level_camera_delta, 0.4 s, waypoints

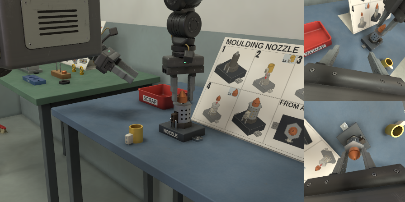R 87 280 985, 0 100 0, -95 0 -30, 38. L -66 247 1117, 81 58 -10, -12 -1 -99, 78. Base. Camera 395, 0 28 96, 100 1 0

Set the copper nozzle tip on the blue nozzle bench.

R500500499500605499500 L500500500 B500500500
